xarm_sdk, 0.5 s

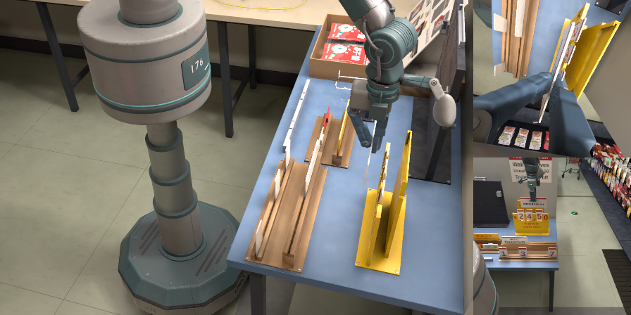R 685 -160 307, 0 0 -100, 99 14 0, 2. Base. Camera 807 -1028 1044, -34 65 -67, 90 43 -4
arm.set_servo_cartesian([685.3, -160.0, 307.4, -179.9, 0.1, 98.0])
arm.set_gripper_position(16)
base.move(0.0, 0.0, 0.0)

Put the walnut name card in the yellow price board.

arm.set_servo_cartesian([756.0, -119.4, 335.3, -180.2, 0.4, 98.0])
arm.set_gripper_position(0)
